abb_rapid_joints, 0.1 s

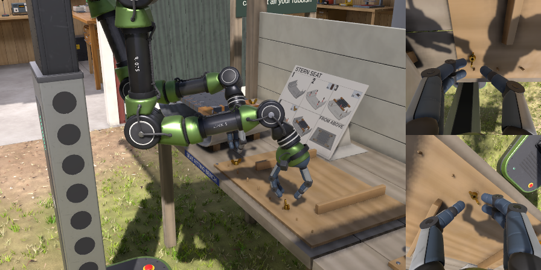R joints 29 -7 110 -13 -68 -159, 413 -431 825, -3 3 -100, -65 76 4, 30, tips 0 -24 146, 12 23 147, -12 23 147. L joints -36 10 92 33 -84 120, 435 -102 838, 0 4 -100, -14 -99 -4, 24, tips 0 21 146, 12 -20 147, -12 -20 147. Torso joints 646. Base. Camera -248 -1276 1401, 40 85 -36, 90 -43 -2
T_ROB_R: MoveAbsJ [29.2,-7.1,110.1,-13.1,-67.6,-158.8], vmax, fine, tool0;
T_ROB_R: g_MoveTo 29.9;
T_ROB_R: Set_thumb [0.0,-24.4,145.6];
T_ROB_R: Set_index [11.5,22.5,146.8];
T_ROB_R: Set_middle [-11.5,22.6,146.7];
T_ROB_L: MoveAbsJ [-35.6,10.3,92.4,33.3,-84.1,119.9], vmax, fine, tool0;
T_ROB_L: g_MoveTo 24.1;
T_ROB_L: Set_thumb [0.0,21.1,145.6];
T_ROB_L: Set_index [11.5,-20.3,146.7];
T_ROB_L: Set_middle [-11.5,-19.9,146.6];
Set_torso [646.4];
Set_base [0.0,0.0,0.0];

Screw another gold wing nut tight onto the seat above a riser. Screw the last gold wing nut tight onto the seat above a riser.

T_ROB_R: MoveAbsJ [29.4,-7.1,110.0,-13.1,-67.6,-158.7], vmax, fine, tool0;
T_ROB_R: g_MoveTo 30.5;
T_ROB_R: Set_thumb [0.0,-24.7,145.6];
T_ROB_R: Set_index [11.5,23.4,147.1];
T_ROB_R: Set_middle [-11.5,22.9,146.8];
T_ROB_L: MoveAbsJ [-35.5,10.0,90.8,33.5,-82.3,118.7], vmax, fine, tool0;
T_ROB_L: g_MoveTo 24.9;
T_ROB_L: Set_thumb [0.0,21.4,145.7];
T_ROB_L: Set_index [11.5,-20.7,147.0];
T_ROB_L: Set_middle [-11.5,-21.0,146.9];
Set_base [0.0,-0.1,0.0];
